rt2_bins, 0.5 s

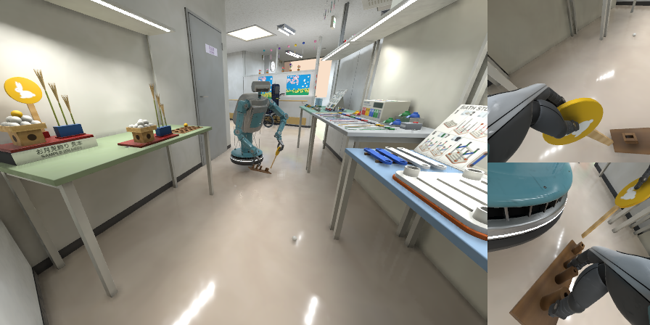R 317 -167 190, -9 -27 -96, 23 93 -29, 78, tips 14 3 125, 21 96 127, 4 95 126. L 413 182 330, -15 -43 -89, -95 -17 25, 4, tips 15 -38 125, 21 -56 125, 4 -57 125. Base. Camera 1681 -1709 1036, -66 65 -37, 70 71 -1

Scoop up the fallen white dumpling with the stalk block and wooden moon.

0 109 110 143 115 136 94 87 128 128 128 128 128 128 128 128 128 125 131 116 126 157 179 255 128 128 128 128 128 128 128 128 128 128 128 128
